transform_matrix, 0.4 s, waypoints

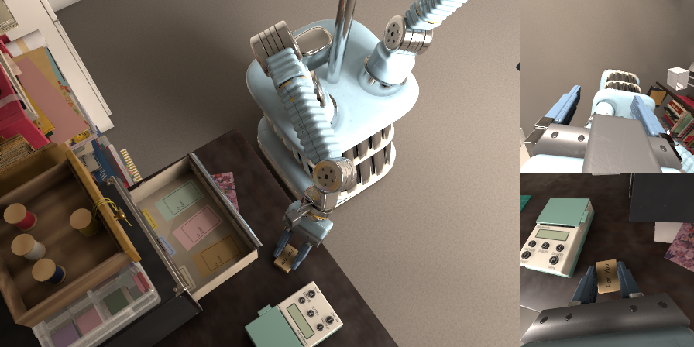R 466 -542 28, 25 -66 -71, -94 -34 0, 37. L 425 202 164, 0 0 -100, 0 -100 0, 94. Camera 671 -723 1026, -37 22 -90, 54 84 -2
right matrix: 0.240 -0.939 0.247 0.466 -0.664 -0.344 -0.664 -0.542 0.709 -0.004 -0.706 0.028; gripper: 0.037
left matrix: 1.000 0.000 -0.002 0.425 0.000 -1.000 0.000 0.202 -0.002 0.000 -1.000 0.164; gripper: 0.094

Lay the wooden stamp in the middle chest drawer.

right matrix: 0.239 -0.939 0.247 0.457 -0.665 -0.344 -0.663 -0.537 0.708 -0.006 -0.707 0.043; gripper: 0.024
left matrix: 1.000 0.000 -0.001 0.425 0.000 -1.000 -0.001 0.202 -0.001 0.001 -1.000 0.163
